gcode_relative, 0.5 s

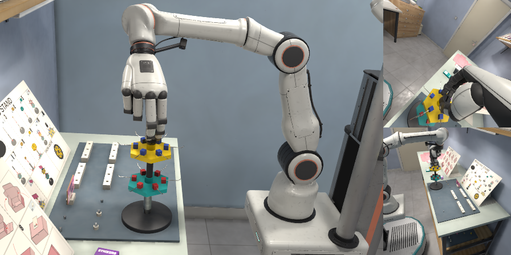R 530 138 283, -2 2 -100, -12 99 2, 20, tips 21 45 176, 33 85 178, 9 89 178, -15 60 80, -31 59 72. Base. Camera 543 1111 721, -11 -91 -40, -99 8 9

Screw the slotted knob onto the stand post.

G91 G1 X-0.9 Y1.9 Z-0.3 A0.1 B-0.1 C-23.7 S5.2
